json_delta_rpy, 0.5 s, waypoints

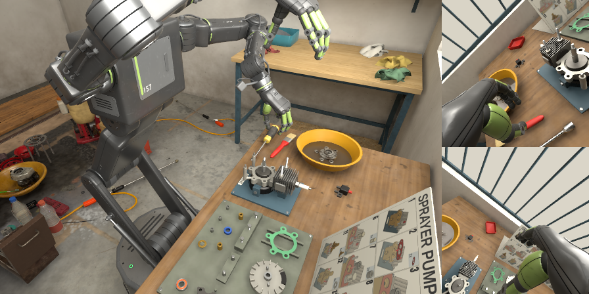R 497 6 1285, 0 0 -100, 100 0 0, 96, tips 15 -12 123, 21 106 124, 4 106 125, -13 107 122, -28 104 102. L 416 205 940, 2 0 -100, -99 13 -2, 32, tips 15 -23 124, 24 -70 125, 6 -70 125, -10 -40 66, -21 -38 60. Base. Camera 662 -599 1476, -40 69 -60, 87 49 -2

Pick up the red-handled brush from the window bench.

{"right": {"position": {"x": 0.0, "y": -0.1, "z": -0.3}, "rotation": {"roll": 0.0, "pitch": 0.1, "yaw": 0.0}}, "left": {"position": {"x": -0.5, "y": -2.1, "z": -74.0}, "rotation": {"roll": -0.5, "pitch": -0.6, "yaw": -1.2}, "thumb": {"thumb_x": 0.1, "thumb_y": 0.2, "thumb_z": 0.0}, "index": {"index_x": 0.1, "index_y": -0.1, "index_z": -0.4}, "middle": {"middle_x": 0.5, "middle_y": -0.2, "middle_z": 0.1}, "ring": {"ring_x": -0.1, "ring_y": -0.3, "ring_z": 0.1}, "little": {"little_x": 0.0, "little_y": -1.0, "little_z": 0.0}}}
